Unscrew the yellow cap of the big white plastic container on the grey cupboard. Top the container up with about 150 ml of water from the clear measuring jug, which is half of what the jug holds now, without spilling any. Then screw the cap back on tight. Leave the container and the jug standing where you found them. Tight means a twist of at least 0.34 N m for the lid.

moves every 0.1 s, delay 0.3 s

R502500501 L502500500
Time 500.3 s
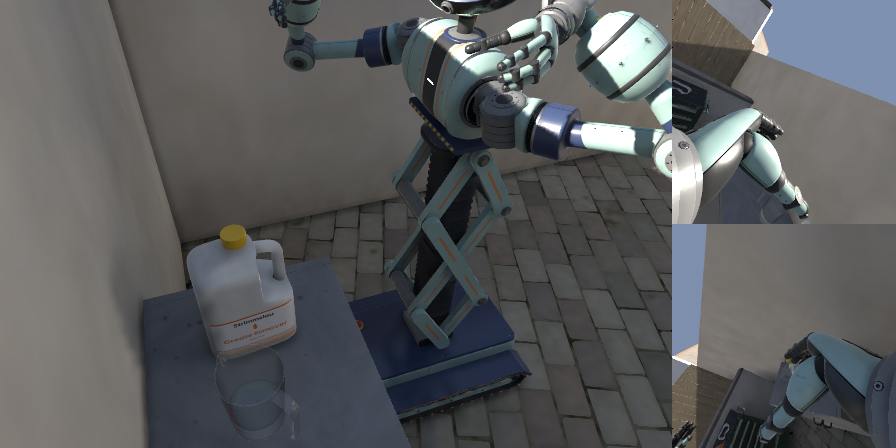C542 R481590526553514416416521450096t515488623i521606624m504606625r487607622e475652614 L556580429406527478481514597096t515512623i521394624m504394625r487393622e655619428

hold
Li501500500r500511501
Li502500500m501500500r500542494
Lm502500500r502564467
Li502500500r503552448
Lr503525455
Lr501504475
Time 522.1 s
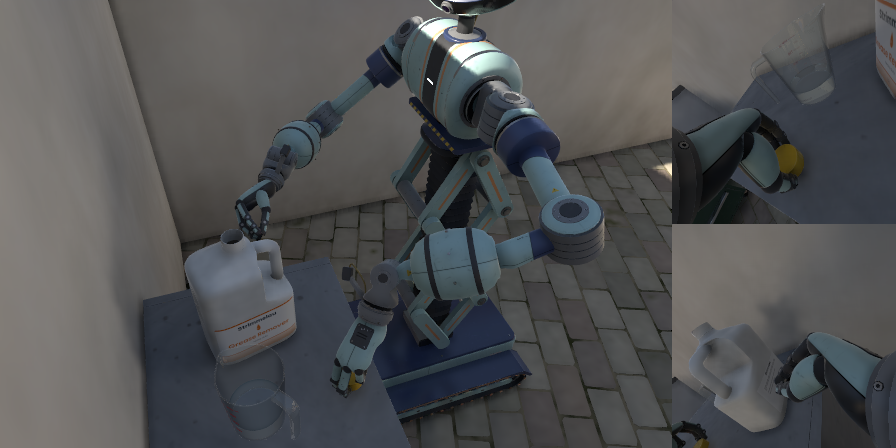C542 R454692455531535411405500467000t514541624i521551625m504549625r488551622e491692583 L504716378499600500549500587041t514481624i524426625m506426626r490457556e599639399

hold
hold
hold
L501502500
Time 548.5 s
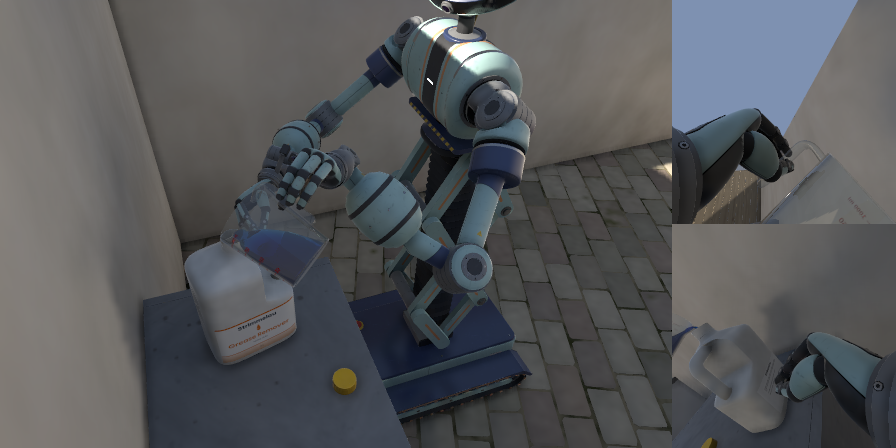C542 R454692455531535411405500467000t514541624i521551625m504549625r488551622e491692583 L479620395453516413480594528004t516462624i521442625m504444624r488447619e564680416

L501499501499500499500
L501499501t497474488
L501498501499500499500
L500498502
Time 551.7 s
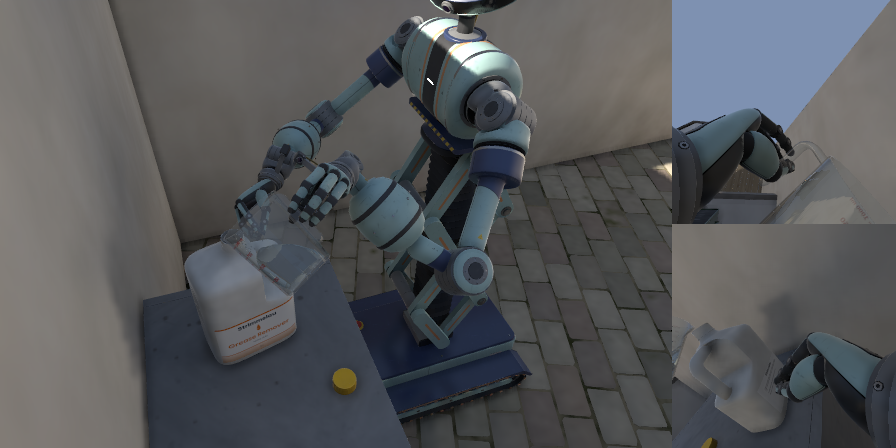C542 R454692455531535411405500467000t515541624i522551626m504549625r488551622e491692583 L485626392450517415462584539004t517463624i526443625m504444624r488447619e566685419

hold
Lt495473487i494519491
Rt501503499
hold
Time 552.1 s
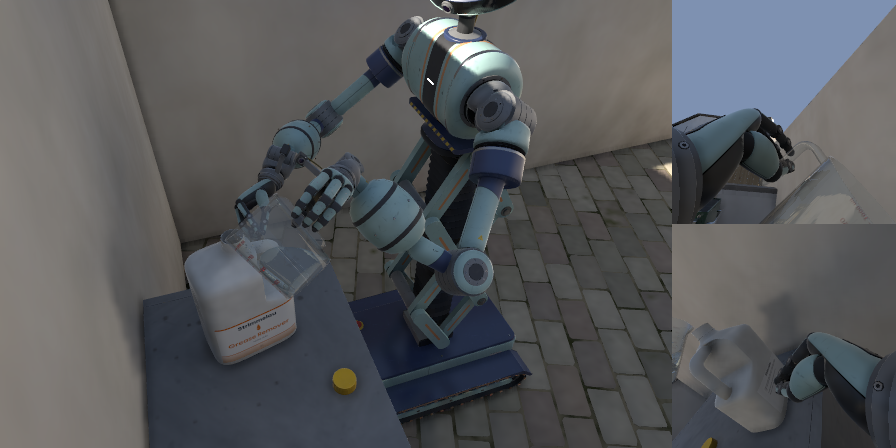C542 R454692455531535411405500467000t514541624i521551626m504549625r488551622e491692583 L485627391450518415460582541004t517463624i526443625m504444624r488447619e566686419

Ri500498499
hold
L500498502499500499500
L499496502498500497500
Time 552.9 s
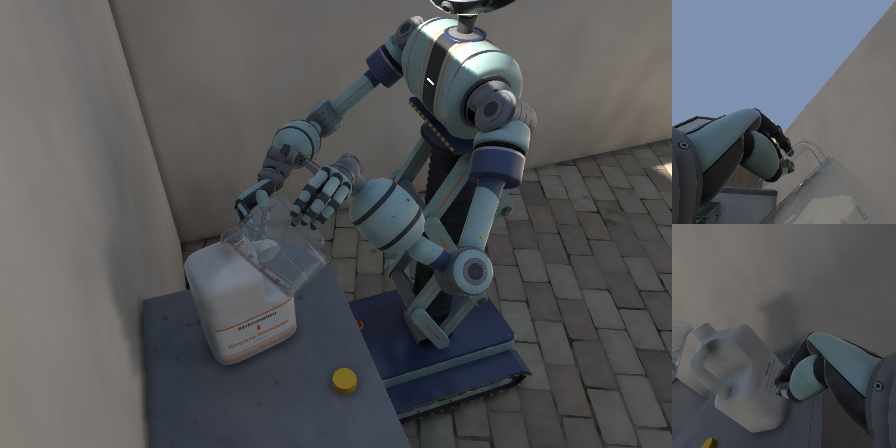C542 R454692455531535411405500467000t514540624i521549625m504549625r488551622e491692583 L484626392451517415463584539004t516463624i525443625m504444624r488447619e565685419

Ri500501500 L495492504496501493500i495520490r501501500
Rt501503498 L495493504496501494500
L496494504496500494500
L496494504496500494500
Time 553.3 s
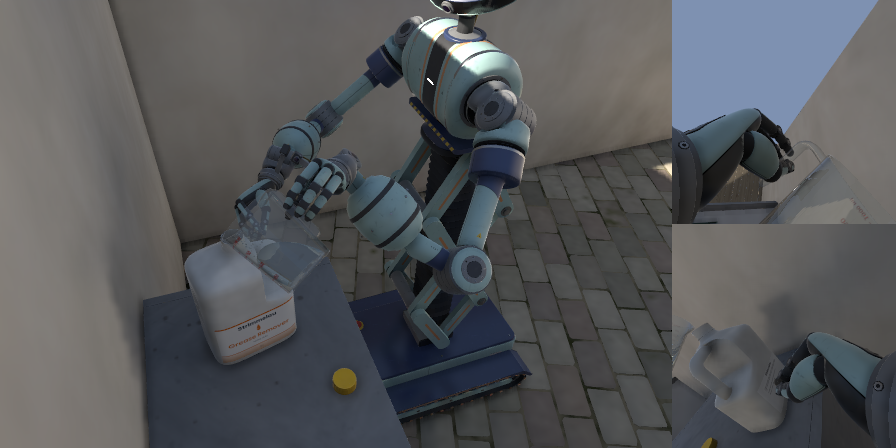C542 R454692455531535411405500467000t514540624i521549625m504549625r488551622e491692583 L482623393452517414471590534004t516463624i524443625m504444624r488447619e564683418

Ri501501500 L496495504497500495500
Rt500504499 L497496503498500496500
L498497503498500497500
L499497503498500497500
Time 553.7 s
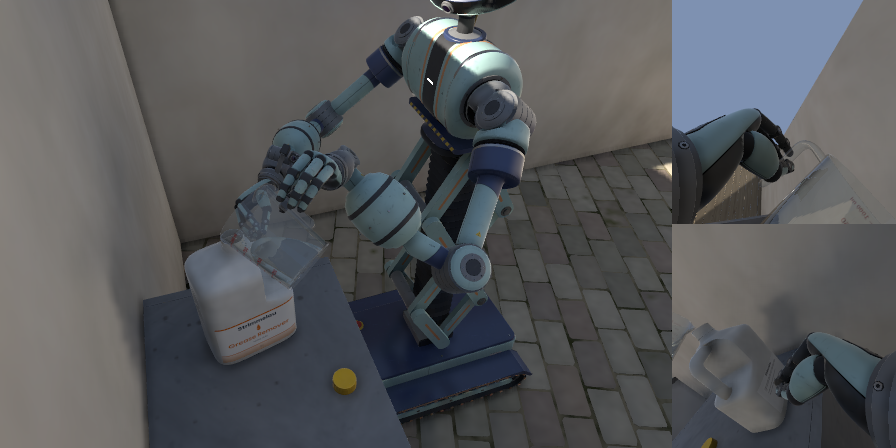C542 R454692455531535411405500467000t514539623i521548625m504549625r488551622e491692583 L479620395454517413478593529004t516463624i524443625m504444624r489447619e563681417

L499498502498500497500
Ri500502500 L499498502e495496500
L499498502498500498500e495496500
Rt501503499 L499498502498500497500
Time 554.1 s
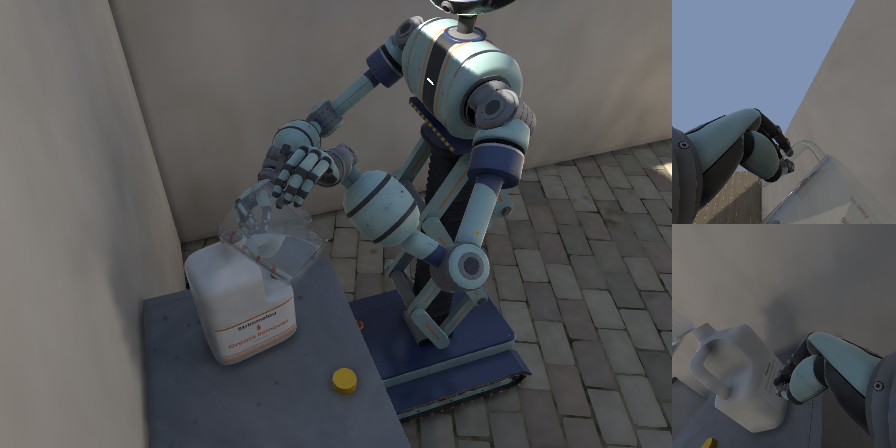C542 R454692455531535411405500467000t514540624i522548625m504549625r488551622e491692583 L478619396454516413482595527004t516463624i524443625m504444624r489447619e562680417

L499498502
hold
L502501500501501501500
L505503498502501503500
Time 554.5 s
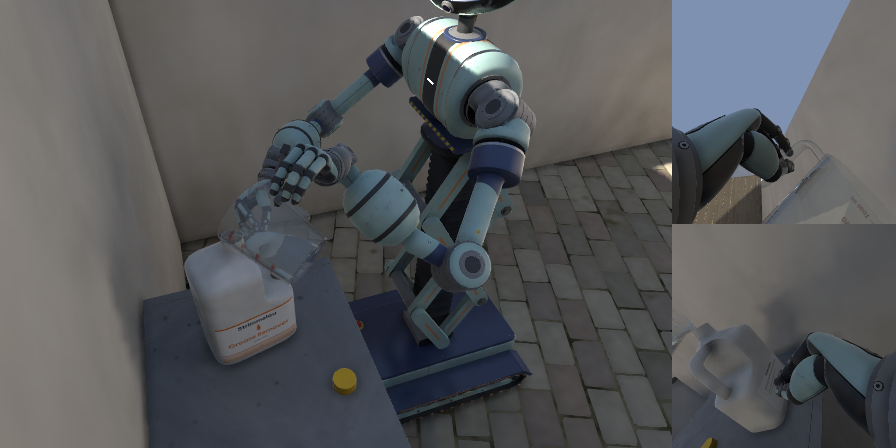C542 R454692455531535411405500467000t514539624i521548625m504549625r488551622e491692583 L477618396455516412484596525004t516463624i524443625m504444624r489447619e562678416

L507505497503500504500
L509506496504500506500
L510508495505500509500
L511509495506500510500
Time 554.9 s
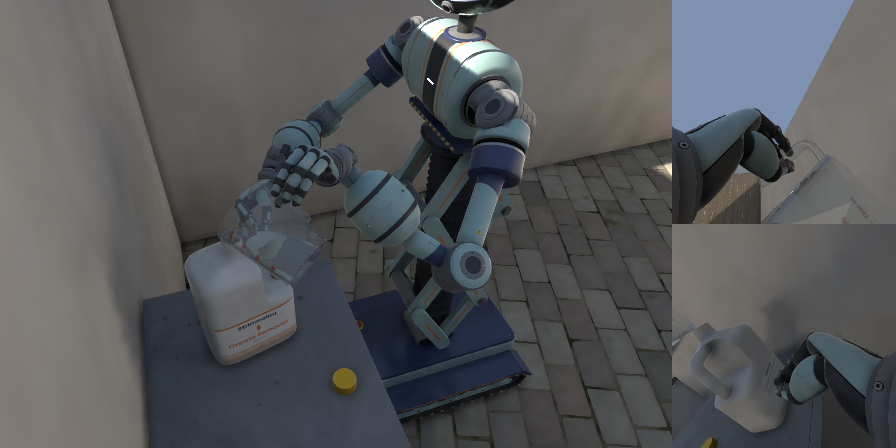C542 R454692455531535411405500467000t514539624i521548625m504549625r488551622e491692583 L479620395454516413480594528004t516463624i524443625m504444624r489447619e563680416

L511510495506500509500
L510510496506500509500
L509508496505500507500
L506505498503500505500
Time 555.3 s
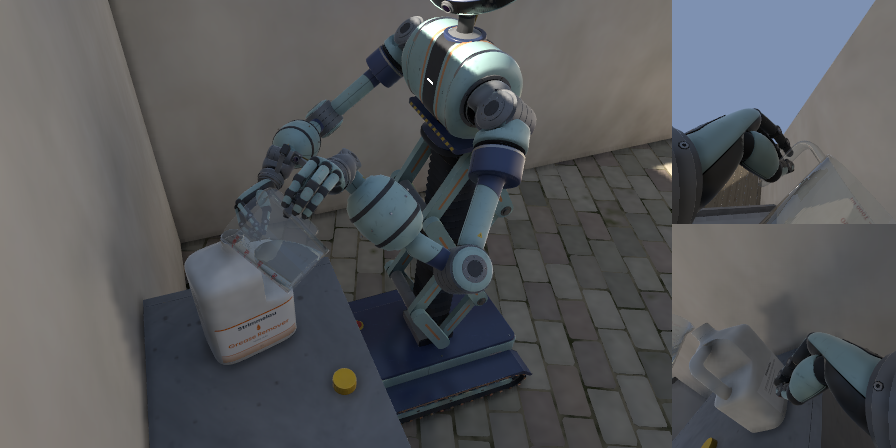C542 R454692455531535411405500467000t514539624i521548625m504549625r488551622e491692583 L483624393451517414468588536004t516463624i524443625m504444624r489447619e565683418

L504503499
L503501500501500501500
hold
hold
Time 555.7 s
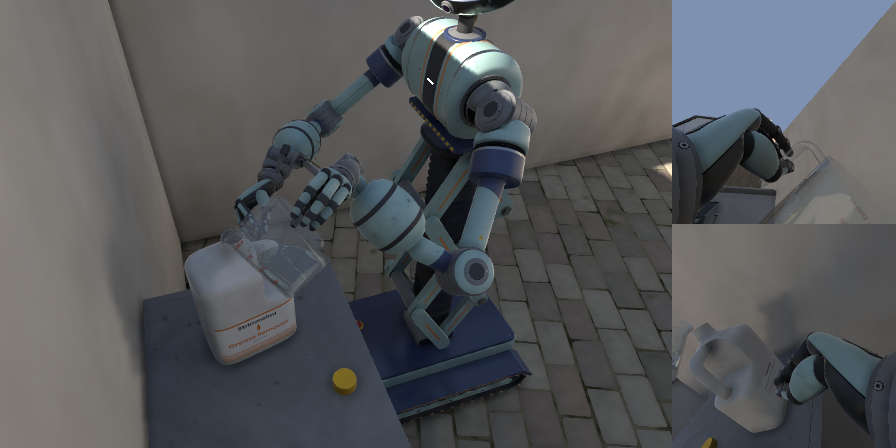C542 R454692455531535411405500467000t514539624i521548625m504549625r488551622e491692583 L485627391450517415461583540004t516463624i524443625m504444624r489447619e566686419

hold
hold
hold
hold
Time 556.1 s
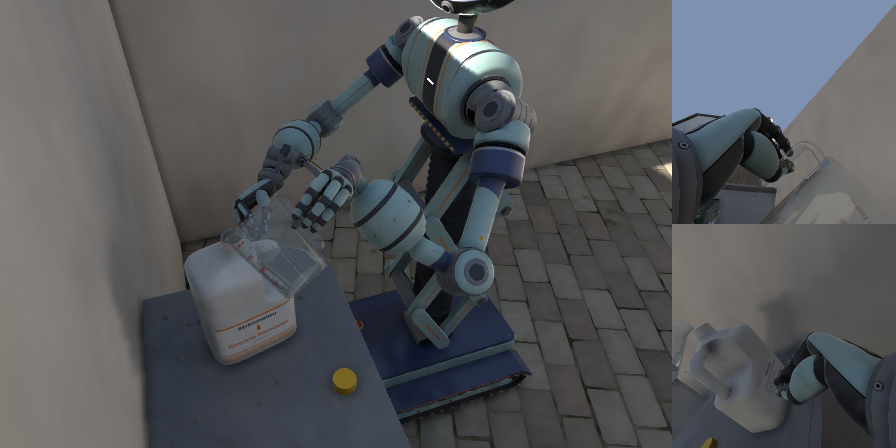C542 R454692455531535411405500467000t514539624i521548625m504549625r488551622e491692583 L485627391449518416460582541004t516463624i524443625m504444624r489447619e566686419

L503496500501500503500
L505494498503500506500
L508491497505500509500
L511490495507500511500i496517492r500504498e485499506
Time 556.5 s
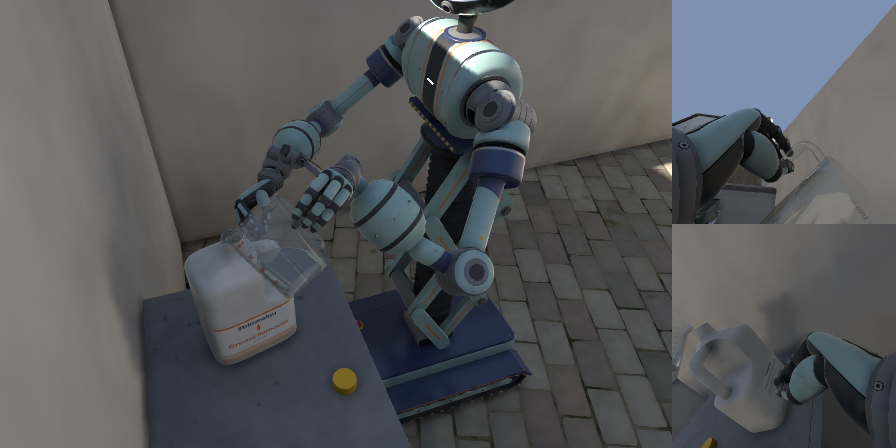C542 R454692455531535411405500467000t514539624i521548625m504549625r488551622e491692583 L485627391449517416459581542004t516463624i524444624m504444624r489447620e566686420

L512491493509500514500t501470487i497513494r500507497e485499506
L512495491510501515500
L511499489510502516500t504468486i494512493r501509496
L510504487511502516500t505469486i497511494
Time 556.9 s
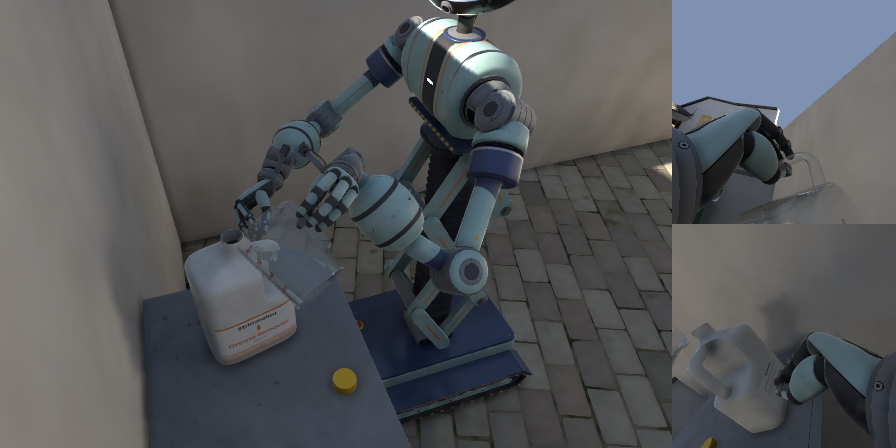C542 R454692455531535411405500467000t514539624i521548625m504549625r488551622e491692583 L488624389446518418447569550004t510466624i525451622m504444624r489442621e563686421

L508509484511501516500
L506514482511501515500t506468486i495511494r500508496
L502522478511502515500t507468486i497510495
L498530473511502516500t508468486i498509496e500512510
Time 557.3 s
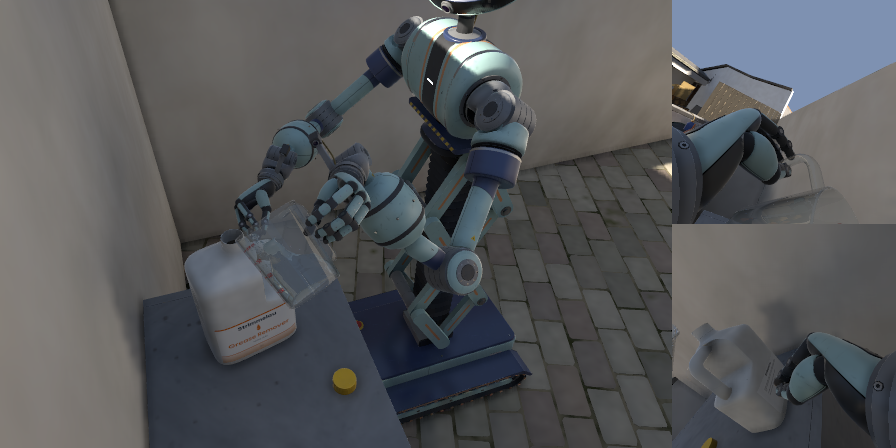C542 R454692455531535411405500467000t514539624i521548625m504549625r488551622e491692583 L491626383440517422435546560004t510466624i523450622m504444624r489442621e561690424

L495536470510502515500e501511510
L492540469509502514500e499511511
L490542469509502513500t509469486r500507496e497508511
L489542469508501512500e494506510
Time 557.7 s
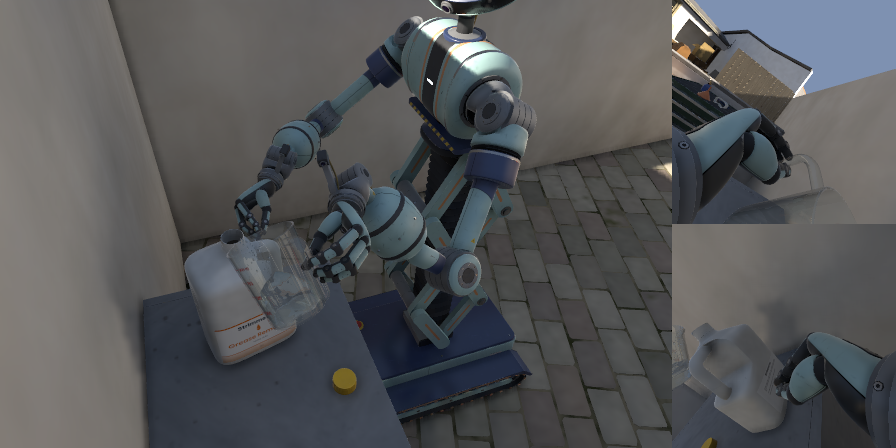C542 R454692455531535411405500467000t514539624i521548625m504549625r488551622e491692583 L490639371434515426429520568004t510466624i522449623m504444624r489441620e564695428

L489541470508501511500t510468486i498509496e491503508
Rt500503499 L490543472508502510500e491502507
L492545476506501509500t511469486i498509496r501507497e492502507
L493546481505501507500t512469486i499508496
